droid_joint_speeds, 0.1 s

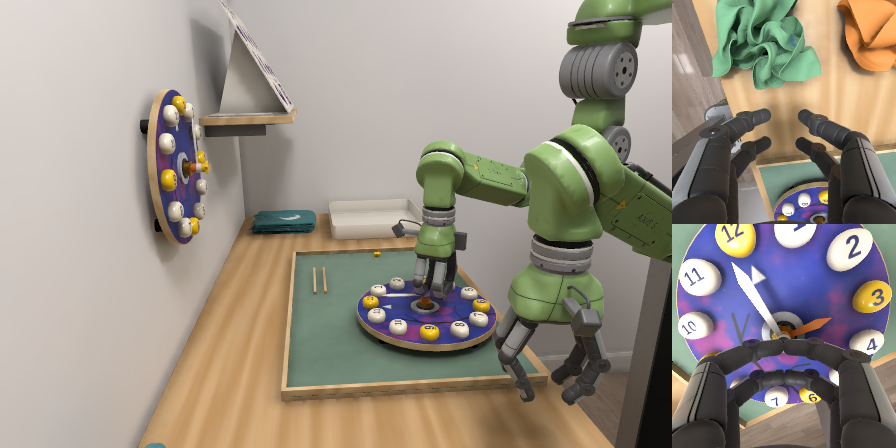R joints -26 -13 73 48 128 137 -83, 465 -9 69, 0 0 -100, -54 -84 0, 0, tips 19 -7 128, 18 7 128, -18 6 129, -18 -6 129. L joints 22 -26 84 59 111 158 -101, 431 339 123, 0 0 -100, 98 -18 0, 29, tips 19 23 147, 18 -23 146, -18 -23 146, -18 22 146. Torso joints 696. Base. Camera 697 784 463, -5 -96 -29, -100 6 -2

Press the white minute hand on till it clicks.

[-0.01, 0.05, -0.11, 0.11, -0.05, 0.04, 0.54, 1.00, 0.000, 0.000, 0.000, 0.000, 0.016, 0.001, 0.000, 0.011, 0.001, 0.000, -0.011, -0.001, 0.00, -0.01, 0.00, 0.00, 0.00, 0.00, 0.00, 0.77, 0.000, 0.000, 0.000, 0.000, 0.000, 0.000, 0.000, 0.000, 0.000, 0.000, 0.000, 0.000, 0.000, 0.000, 0.000, 0.00]
